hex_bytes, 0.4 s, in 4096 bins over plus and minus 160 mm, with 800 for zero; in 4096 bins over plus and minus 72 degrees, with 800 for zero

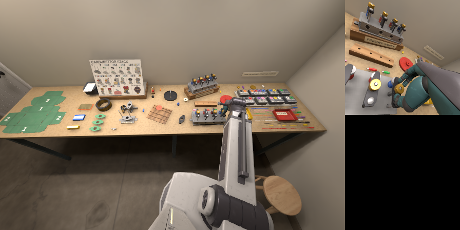R 397 701 536, -1 100 -1, 39 2 92, 28, tips 15 26 122, 24 69 123, 7 69 123, -9 31 77, -18 32 69. Base. Camera 1679, 0 82 58, 100 0 0

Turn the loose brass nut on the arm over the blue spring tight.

7F88047F48057FD30FB558008008008008008008008008008008008007FD80A80F800800800
